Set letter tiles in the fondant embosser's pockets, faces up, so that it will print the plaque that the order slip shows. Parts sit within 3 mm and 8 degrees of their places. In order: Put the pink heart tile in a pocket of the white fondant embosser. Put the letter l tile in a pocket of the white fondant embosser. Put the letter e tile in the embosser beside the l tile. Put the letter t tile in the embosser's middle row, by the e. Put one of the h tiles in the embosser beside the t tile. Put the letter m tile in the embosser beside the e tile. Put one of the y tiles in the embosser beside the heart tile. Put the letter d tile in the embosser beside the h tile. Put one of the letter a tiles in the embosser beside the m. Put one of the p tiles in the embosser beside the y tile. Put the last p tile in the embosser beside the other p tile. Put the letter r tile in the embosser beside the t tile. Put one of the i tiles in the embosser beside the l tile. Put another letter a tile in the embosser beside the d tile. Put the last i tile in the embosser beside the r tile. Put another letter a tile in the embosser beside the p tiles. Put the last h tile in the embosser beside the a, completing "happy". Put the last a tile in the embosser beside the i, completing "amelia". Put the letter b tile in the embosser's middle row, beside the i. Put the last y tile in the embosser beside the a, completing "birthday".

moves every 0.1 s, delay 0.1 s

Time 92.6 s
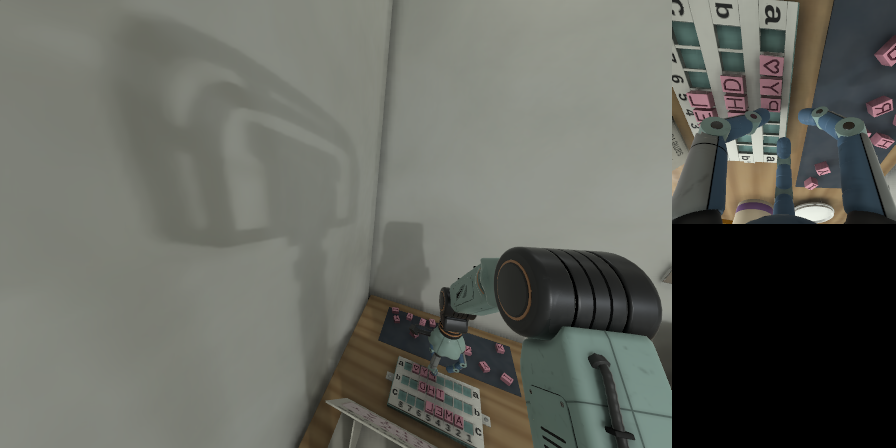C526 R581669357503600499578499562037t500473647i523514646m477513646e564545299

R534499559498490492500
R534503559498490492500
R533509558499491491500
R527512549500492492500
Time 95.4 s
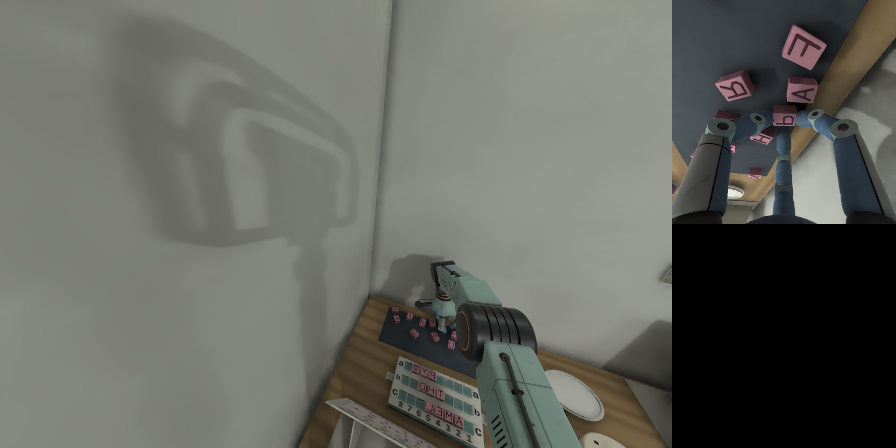C526 R605677397522597497560489579026t500478647i519512647m484509646e571589319

R500490500t500501500m499501500
R500486500
R498483495500501500500i499498499m498501500
R494482486500503500500
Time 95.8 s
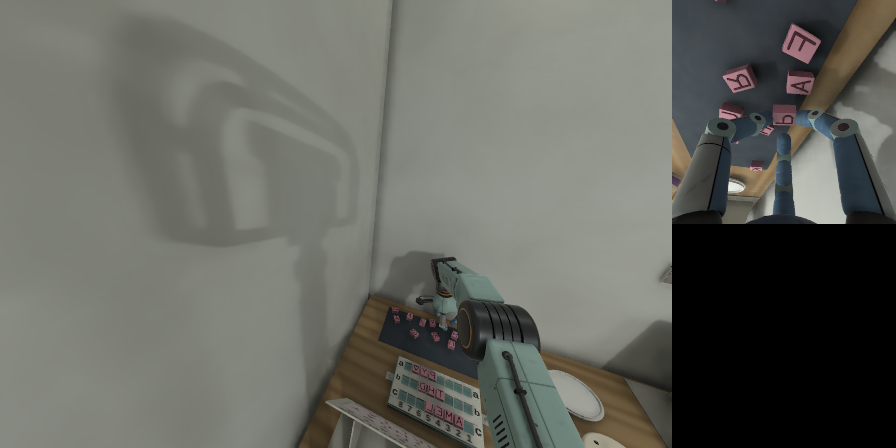C526 R605672397522597497561489579027t500478647i519512647m483510646e571587319

R486483472500505500500
R478488455500508500500t500503499i498497499m501500500
R473493443499511500500i497497499m502499500
R472497437499512500500t500503499i497496499
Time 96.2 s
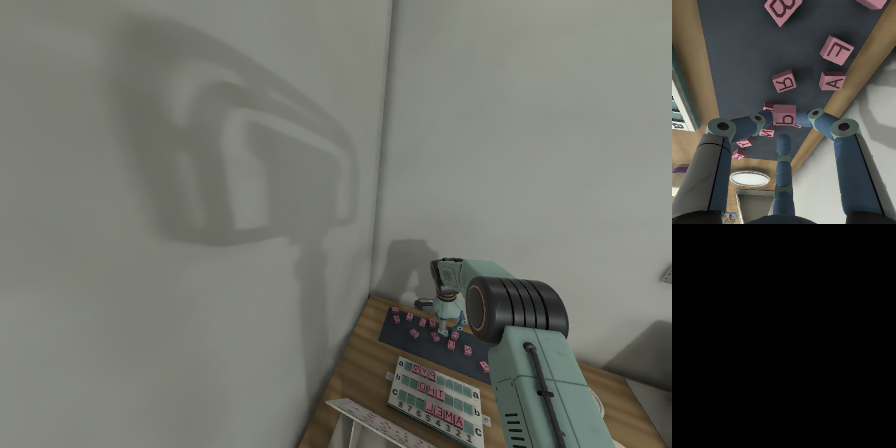C526 R598666382522597496568488573027t500478647i520512647m483510646e567567312

R472502437499512500500
R472506439499511501500i498497499
R476509448499510501500t500502499m499500500
R483509463499507501500i499498499m499501500
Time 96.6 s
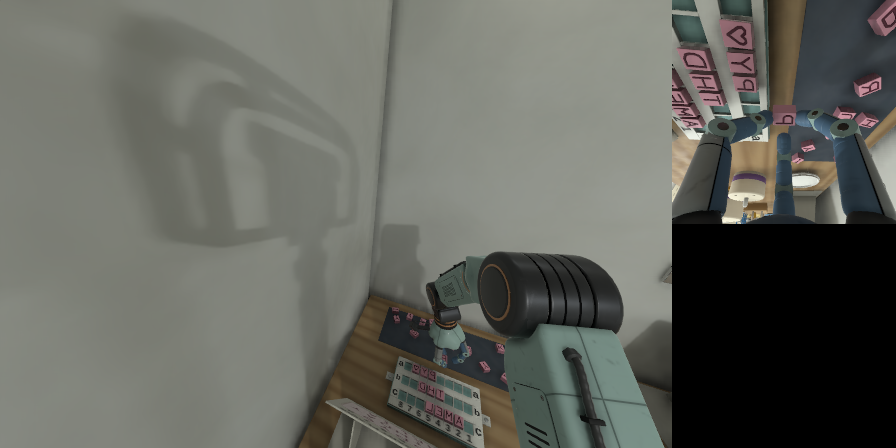C526 R586668356521597492579488561026t500478647i519512647m484509646e561548301

R490507479499504500500
R496503492499502500500t500501499m499501500
Rt500502499
Rt500503499i497497498m501499499
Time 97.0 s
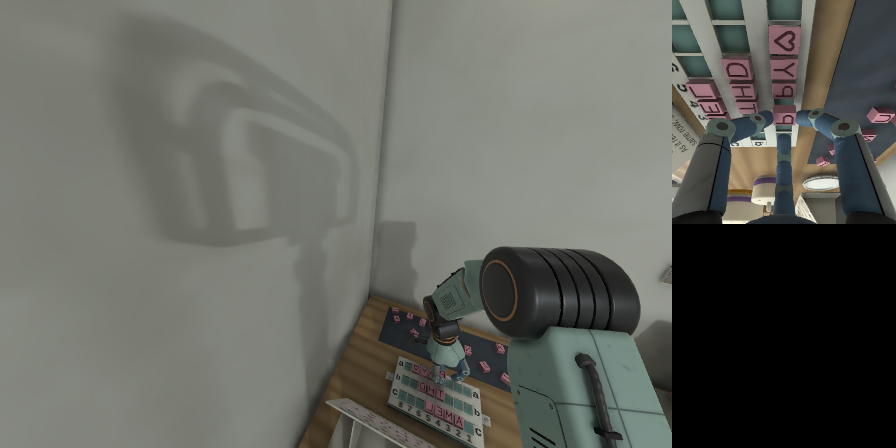C526 R582670348521597491582488556027t500478647i520512647m483510646e559544298

hold
R500502500
R500504500500499500500i497496499m501499500
R500506500
